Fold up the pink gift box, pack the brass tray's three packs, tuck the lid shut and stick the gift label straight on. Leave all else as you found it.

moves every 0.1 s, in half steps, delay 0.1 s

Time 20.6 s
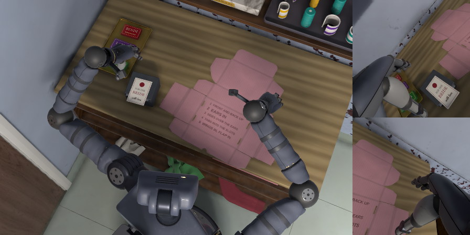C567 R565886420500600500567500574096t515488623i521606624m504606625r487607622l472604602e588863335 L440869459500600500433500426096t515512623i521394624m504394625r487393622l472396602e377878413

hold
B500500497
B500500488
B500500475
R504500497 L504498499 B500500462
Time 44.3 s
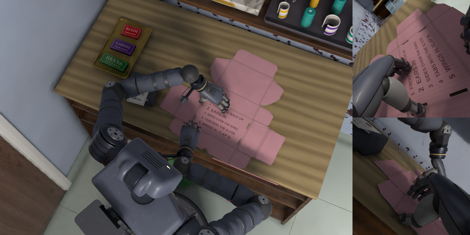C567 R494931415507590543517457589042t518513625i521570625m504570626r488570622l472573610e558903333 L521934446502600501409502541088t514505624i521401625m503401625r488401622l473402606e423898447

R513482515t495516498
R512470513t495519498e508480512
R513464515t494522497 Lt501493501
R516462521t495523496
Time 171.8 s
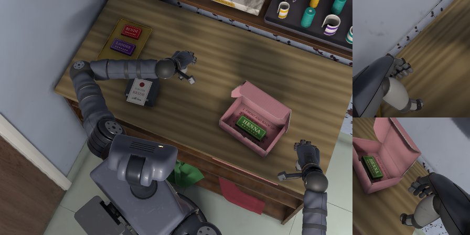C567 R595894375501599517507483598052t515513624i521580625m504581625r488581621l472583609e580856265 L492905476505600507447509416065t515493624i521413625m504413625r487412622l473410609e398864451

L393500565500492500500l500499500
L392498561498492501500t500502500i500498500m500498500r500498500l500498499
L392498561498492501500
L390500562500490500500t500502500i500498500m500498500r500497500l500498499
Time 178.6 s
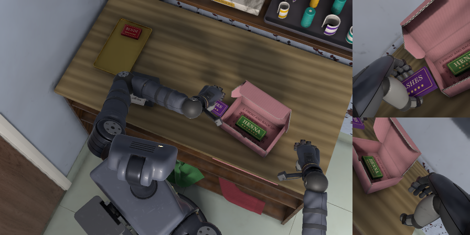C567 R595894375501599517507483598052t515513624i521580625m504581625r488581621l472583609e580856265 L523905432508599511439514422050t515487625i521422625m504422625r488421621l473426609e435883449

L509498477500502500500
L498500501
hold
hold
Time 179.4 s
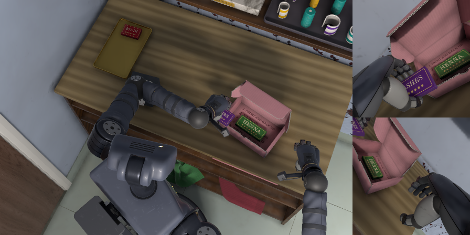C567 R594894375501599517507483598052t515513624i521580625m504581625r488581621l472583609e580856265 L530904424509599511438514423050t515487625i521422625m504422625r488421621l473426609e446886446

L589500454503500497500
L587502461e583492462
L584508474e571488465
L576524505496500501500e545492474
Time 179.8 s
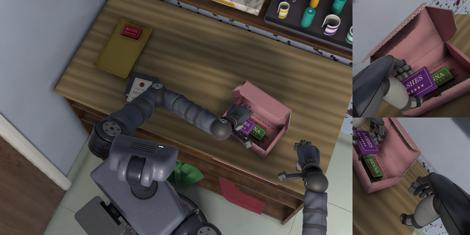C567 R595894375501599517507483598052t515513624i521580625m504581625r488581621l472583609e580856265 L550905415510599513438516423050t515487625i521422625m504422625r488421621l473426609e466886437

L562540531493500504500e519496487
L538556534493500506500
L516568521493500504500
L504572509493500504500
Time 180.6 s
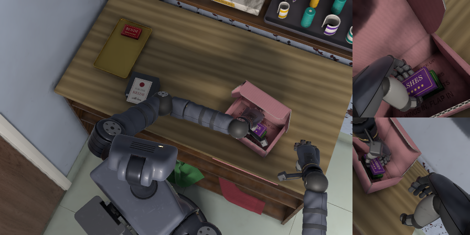C567 R595894375501599517507483598052t515513624i521580625m504581625r488581621l472583609e580856265 L562928420504600505438506422050t515487625i521422625m504422625r488421621l473426609e470891430

Lt500501500i500499500m500499500r500499500l500499500
Lt500502500i500498500m500498500r500498500l500497500
Lt500503500i500497500m500497500r500496500l500496500
Lt500504500i500496500m500496500r500495500l500495500
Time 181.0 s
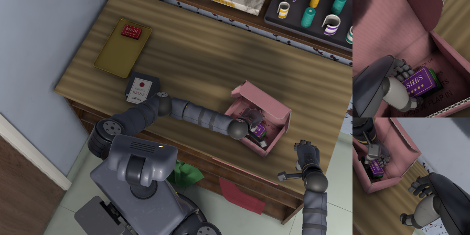C567 R595894375501599517507483598052t515513624i521580625m504581625r488581621l472583609e580856265 L562929420504600505438507422054t516489625i521420625m504420625r488420621l472424609e470891430

Lt500506500i500493500m500493500r500493500l500487500
Lt500504500
Lt500502500i500496500
hold
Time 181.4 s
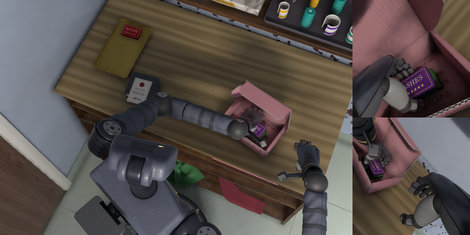C567 R595894375501599517507483598052t515513624i521580625m504581625r488581621l472583609e580856265 L562929420504600505438507422066t515495625i521414625m504413625r487413622l472410609e470891430

L500500500
Lt500499500
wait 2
L497456497505500497500e505484511
L495414495509500494500e511472518
L489400488508500492500e511470518
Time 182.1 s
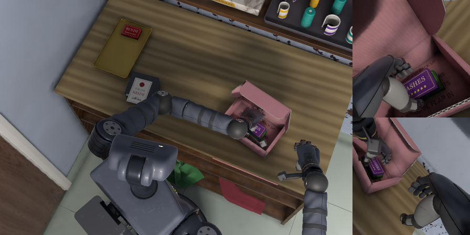C567 R595894375501599517507483598052t515513624i521580625m504581625r488581621l472583609e580856265 L562923420506600508438510422066t515494625i521413625m504413625r487412622l473411609e470890431

L477410481509500494500e506476515
L453434469505500497500e493490512
L427462465502500499500e477504514
L404482496e444510531
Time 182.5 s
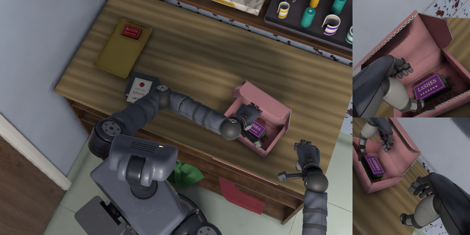C567 R595894375501599517507483598052t515513624i521580625m504581625r488581621l472583609e580856265 L554906415510599512438516423066t515494625i521413625m504413625r487412622l473411609e471885434

L389494535497500503500e411508546
L386500563493500506500e386500553
L388504577493500506500e372492550
L394504585495496505500e365480545
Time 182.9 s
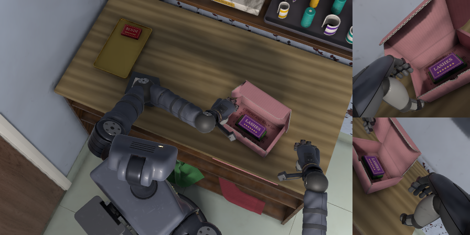C567 R595894375501599517507483598052t515513624i521580625m504581625r488581621l472583609e580856265 L531904423509599510438513423066t515494625i521413625m504413625r488412622l473411609e453887443

L401502590495494503500t500501500i500499500m500499500r500499500l500498499
L412500597497492503500
L415500603499492502500i500498500m500498500r500498500
L418500606501490502500t500501500m500499500r500499500e376438508
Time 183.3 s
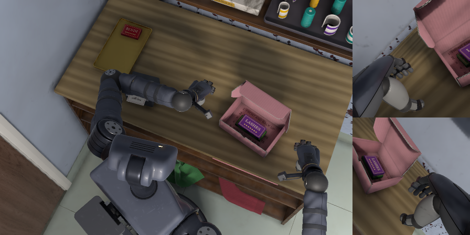C567 R595894375501599517507483598052t515513624i521580625m504581625r488581621l472583609e580856265 L510905443506600508442510419067t515494625i521412625m504412625r487412622l473412610e423881451

L418500606500490500500m500499500r500499500l499496499
L418500604498490501500t500501500
L418500604498490501500t500502500i500499500m500499500r500499500l499496499
L418500606500490500500
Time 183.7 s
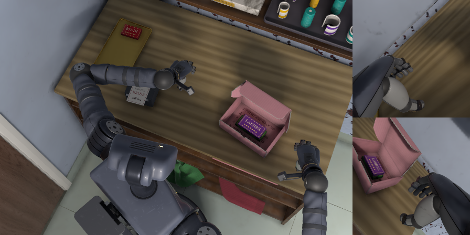C567 R595894375501599517507483598052t515513624i521580625m504581625r488581621l472583609e580856265 L492905466505600507447508415069t515495625i521411625m504411625r487410622l473409609e398866450

L418500606500490500500m500499500r500499500l500499499
L418500606500490500500m500499500r500499500
L418498604501490502500t500501500i500499500m500498500r500498500l500498499
L418500604501490502500m500499500r500499500
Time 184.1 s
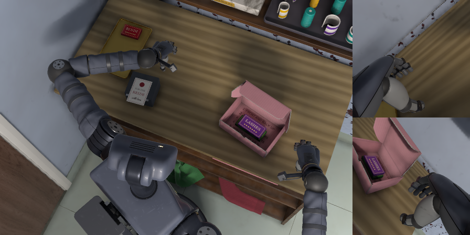C567 R595894375501599517507483598052t515513624i521580625m504581625r488581621l472583609e580856265 L473905489504600507454508412071t515497625i521410625m504410625r487409622l473411609e382851445

L418500606500490500500t500501500i500499500m500499500r500499500
L418500604500490500500
L420502604500490500500t500501500i500499500m500499500r500499500
L421510601500490500500
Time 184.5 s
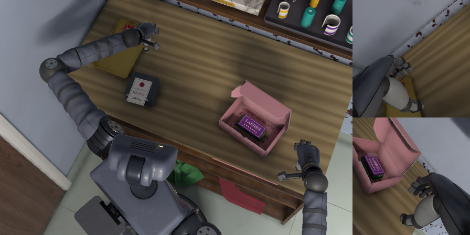C567 R595894375501599517507483598052t515513624i521580625m504581625r488581621l472583609e580856265 L455905512503600506460507409073t515497625i521409625m504409625r487408622l473410609e378843443

L426522596500492500500
L435534583
L446544570
L450550563
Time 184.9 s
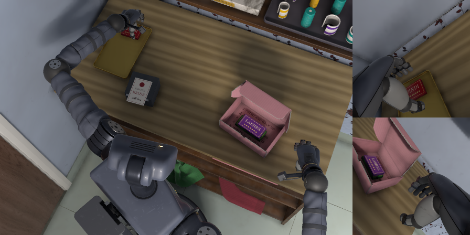C567 R595894375501599517507483598052t515513624i521580625m504581625r488581621l472583609e580856265 L440910532503600506464507407074t515498625i521409625m504408625r487408622l473410609e380847444

L455548557
L474530534502498501500
L492510510
hold
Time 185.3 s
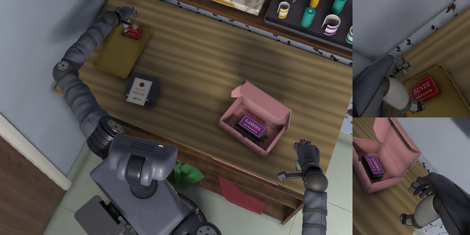C567 R595894375501599517507483598052t515513624i521580625m504581625r488581621l472583609e580856265 L432919541503600506465507407074t515498625i521408625m504408625r487408622l473410609e385856446

hold
hold
hold
L501528502m500501500r500501500
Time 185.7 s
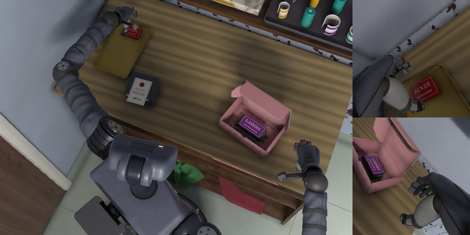C567 R595894375501599517507483598052t515513624i521580625m504581625r488581621l472583609e580856265 L432918541503600507465507407074t515498625i521408625m504408625r487408622l473410609e385856446

L501552502e517522508
L500556500e513520503
L501542502500500500500t500499500e514520505
L500538500e514518505
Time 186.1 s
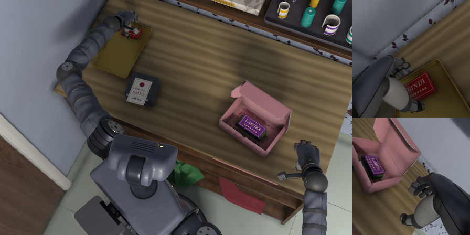C567 R595894375501599517507483598052t515513624i521580625m504581625r488581621l472583609e580856265 L433928542503600507465507407074t515498625i521408625m504409625r487408622l473410609e388859447

L499532498
L498516499
L500506500
hold
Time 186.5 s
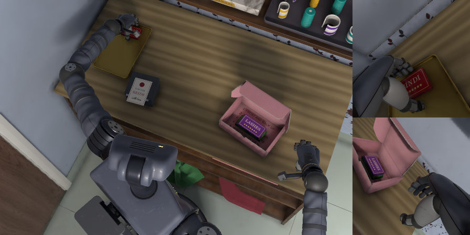C567 R595894375501599517507483598052t515513624i521580625m504581625r488581621l472583609e580856265 L432933541503600506465507407073t515497625i521408625m504409625r487408622l473410609e389862447

Lt500492500i500509500m500508500r500508500l499508500
Lt500489500i500512500m500512500r500512500l499512500
L500502500t500489500i500512500m500512500r500512500l500511500
Lt500489500i500505500m500505500r500505500
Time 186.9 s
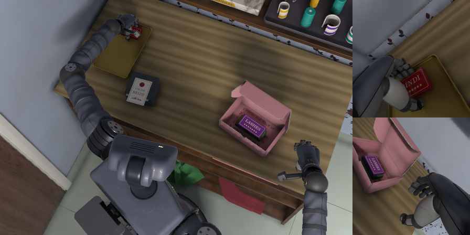C567 R595894375501599517507483598052t515513624i521580625m504581625r488581621l472583609e580856265 L432933541502600506465507407058t515491625i521418625m504418626r487418622l472420609e390862448

Lt500492500i500505500m500505500r500505500l500502500
Lt500499500i500501500m500501500r500505500l500503500
Lt500495499i499504499m500502499l500502500
Lt500490499i499505499m500503499r500501500
Lt500489499r500501500
Lt500487499i500506500m500504500l500502500
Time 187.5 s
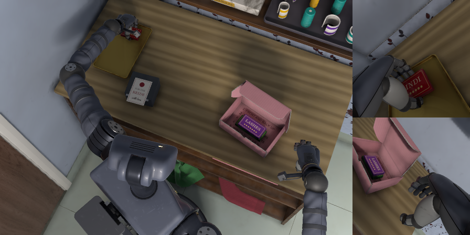C567 R595894375501599517507483598052t515513624i521580625m504581625r488581621l472583609e580856265 L432933541502600506465507407051t515488624i521422625m504422625r487423622l472424609e390862448

L500502500t500487499l500503500
Li500507500
Lm500504499
L500488500i500507499
L500464500
L500432500
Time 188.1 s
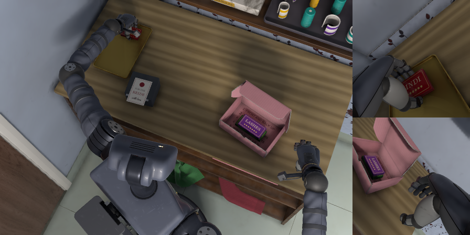C567 R595894375501599517507483598052t515513624i521580625m504581625r488581621l472583609e580856265 L432932541502600506465507407050t515488624i521423626m504423625r487423622l472427609e389862447

L500406500
L511398487500502500500
L526408466
L545432443500504500500
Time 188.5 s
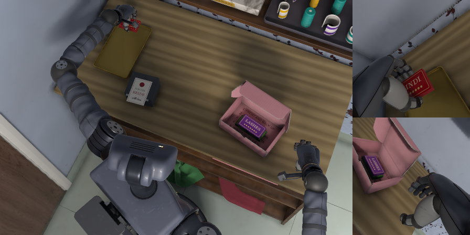C567 R595894375501599517507483598052t515513624i521580625m504581625r488581621l472583609e580856265 L434912539502600507464507407050t515488624i521423625m504423625r487423622l472427609e384853446

L564460419502506499500
L577484406501508498500
L580496401499508498500
L581502398499508498500
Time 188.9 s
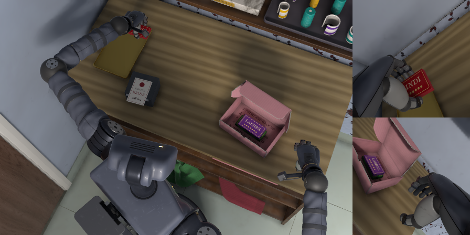C567 R595894375501599517507483598052t515513624i521580625m504581625r488581621l472583609e580856265 L448904522503600508460509409050t515488624i521423625m504423625r487423622l472427609e378844443

L581502398499508498500
L581502398500510500500
L581500398500510500500
L581500398499508498500
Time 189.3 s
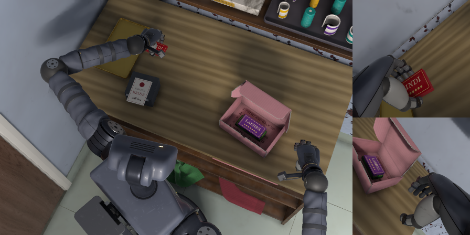C567 R595894375501599517507483598052t515513624i521580625m504581625r488581621l472583609e580856265 L466905500504600509454510412050t515488624i521423625m504423625r487423622l472427609e378844443

L582500400499508498500
L582500400502508499500
L580500401502508499500e557564522
L579500399499508498500e570566521
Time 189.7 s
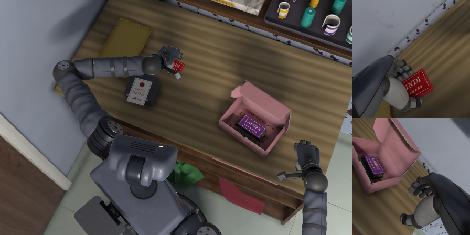C567 R595894375501599517507483598052t515513624i521580625m504581625r488581621l472583609e580856265 L484905478506599510450511414050t515488624i521423625m504423625r487423622l472427609e386855447

L581498398499508498500e584572520
L581500398502508499500e599572516
L582500400502508499500e610568509
L580500401500508500500
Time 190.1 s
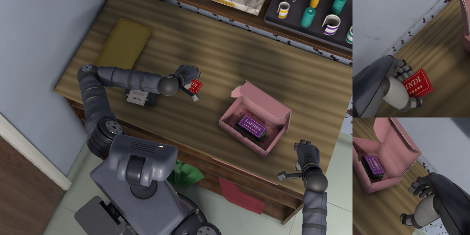C567 R595894375501599517507483598052t515513624i521580625m504581625r488581621l472583609e580856265 L502904456507599510445513418050t515488624i521423625m504423625r487423622l472427609e404871451

L579500399500508500500
L579500399502508499500
L581502398502508499500
L562500422500508500500e595522475
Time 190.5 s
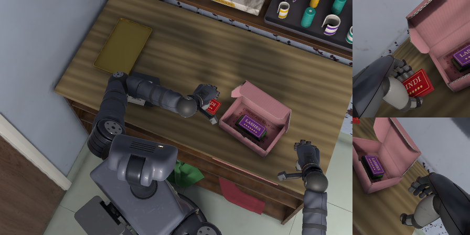C567 R595894375501599517507483598052t515513624i521580625m504581625r488581621l472583609e580856265 L519904434508599511440514421050t515488624i521423625m504423625r487423622l472427609e430884449

L529500461500504500500e543506489
Le508500500
hold
hold
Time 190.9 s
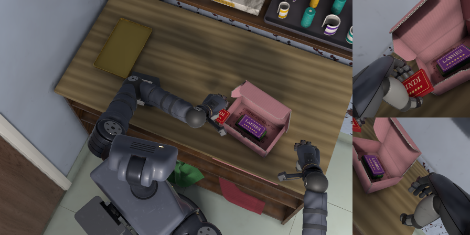C567 R595894375501599517507483598052t515513624i521580625m504581625r488581621l472583609e580856265 L525905426508599511438514423050t515488624i521423625m504423625r487423622l472427609e443887446

hold
L535500483501500498500
L570500465
L584500457502500499500
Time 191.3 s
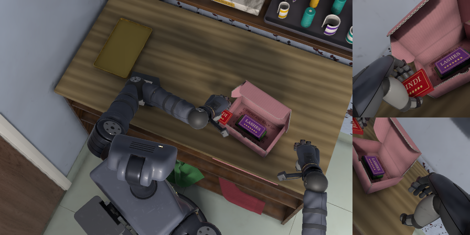C567 R594894375501599517507483598052t515513624i521580625m504581625r488581621l472583609e580856265 L530905424509599511438515423050t515488624i521423625m504423625r487423622l472427609e446887445

L584500457502500499500
L583502460501500498500t499487498r500502499e579494463
L580506467501500498500e570490465
L574516497498500501500e549490475
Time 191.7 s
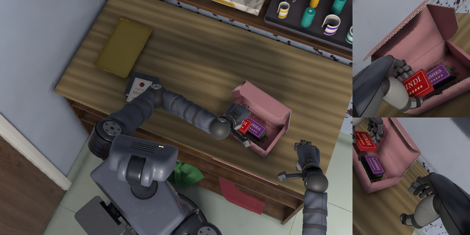C567 R595894375501599517507483598052t515513624i521580625m504581625r488581621l472583609e580856265 L549905415510599512439516423050t515488624i521423625m504423625r487423622l472427609e465888437

L566530524495500503500
L545546532493500504500
L525560526493500504500
L510564516493500504500
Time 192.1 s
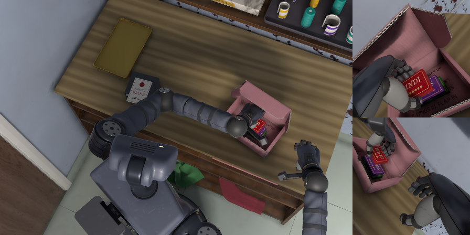C567 R595894375501599517507483598052t515513624i521580625m504581625r488581621l472583609e580856265 L561913419506599509438511422050t514488624i521423625m504423625r487423621l472427609e473887432

L504558507495500503500
L501546502
L500530500t500491500i500504500m500503500r500501500
L498514501t500497500i500502500m500501500
